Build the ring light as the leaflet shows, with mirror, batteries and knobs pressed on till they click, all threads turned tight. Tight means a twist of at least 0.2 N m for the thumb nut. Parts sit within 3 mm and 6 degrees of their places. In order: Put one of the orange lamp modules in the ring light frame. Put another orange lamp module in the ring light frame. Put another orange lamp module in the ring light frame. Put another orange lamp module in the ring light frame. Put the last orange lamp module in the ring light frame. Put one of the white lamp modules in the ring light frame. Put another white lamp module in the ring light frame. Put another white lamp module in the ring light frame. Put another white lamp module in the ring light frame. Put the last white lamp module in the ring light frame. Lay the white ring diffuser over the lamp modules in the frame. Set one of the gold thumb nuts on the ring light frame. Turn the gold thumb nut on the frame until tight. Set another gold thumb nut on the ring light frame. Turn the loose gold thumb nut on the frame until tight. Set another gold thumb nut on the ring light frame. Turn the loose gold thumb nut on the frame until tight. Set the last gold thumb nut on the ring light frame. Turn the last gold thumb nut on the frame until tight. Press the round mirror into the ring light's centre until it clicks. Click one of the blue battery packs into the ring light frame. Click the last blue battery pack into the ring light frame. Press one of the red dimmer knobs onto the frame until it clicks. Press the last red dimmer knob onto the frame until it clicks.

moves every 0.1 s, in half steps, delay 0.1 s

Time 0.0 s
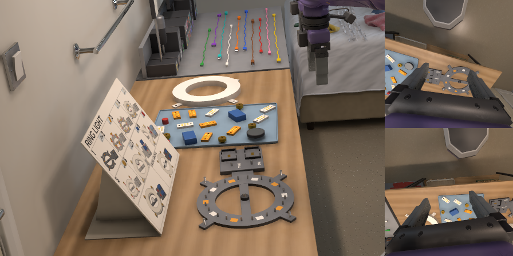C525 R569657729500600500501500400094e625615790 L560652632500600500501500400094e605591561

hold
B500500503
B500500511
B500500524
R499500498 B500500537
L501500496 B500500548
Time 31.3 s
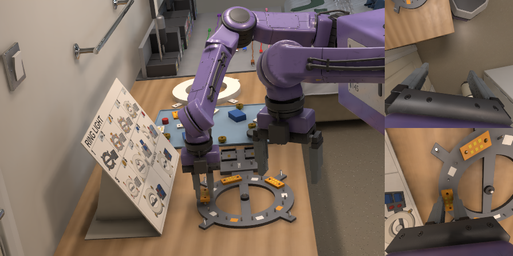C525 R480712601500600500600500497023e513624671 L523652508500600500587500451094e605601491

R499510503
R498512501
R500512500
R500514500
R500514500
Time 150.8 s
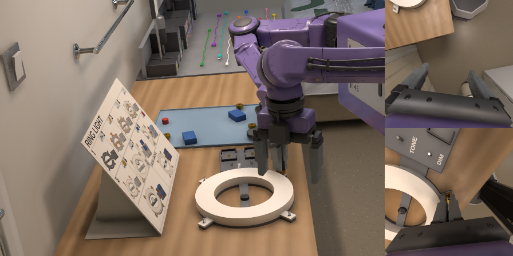C525 R531711625500600500570500572008e521642707 L523652508500600500587500451094e605601491

R500500500500370500500
R501502502500370500500e504520501
R501502502500370500500
R500500500500370500500e503518503
R500500500500370500500
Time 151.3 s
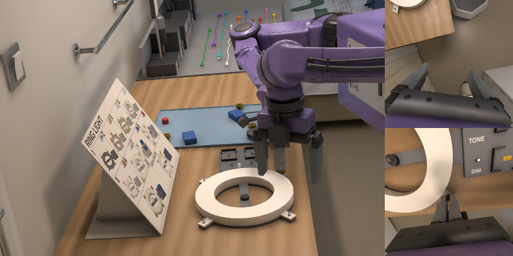C525 R532711625501600500490500600008e522645708 L523652508500600500587500451094e605601491

R500500500500370500500e504522501
R500500500500370500500
R500500500499372498500
R500500500500378500500e504516505
R500500500500414500500
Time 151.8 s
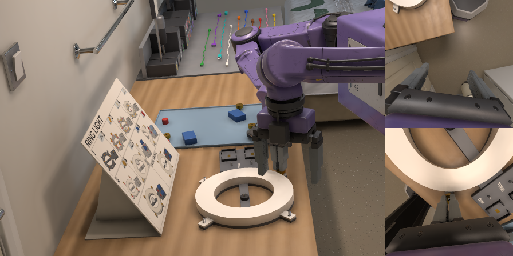C525 R531711625500600501409500541008e522649708 L523652508500600500587500451094e605601491

R500500500500454500500
R500500500
hold
hold
R501508502
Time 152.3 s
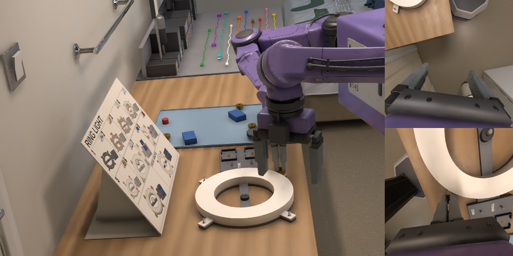C525 R531711625500600501401500513008e522650708 L523652508500600500587500451094e605601491

R501512502500508500500
R500512500500544500500
R500512500500586500500e498496501
R500512500500618500500e497494499
R500512500500632500500e498494501
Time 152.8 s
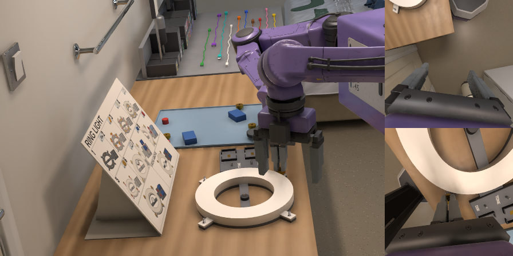C525 R531712625500600500409500541008e522649708 L524652508500600500587500451094e605601491

R500514500499634498500e499494498
R500514500499636498500e498492494
R500514500499636498500e499494496
R500516500501636497500e496490495
R499516498499636498500e497492499
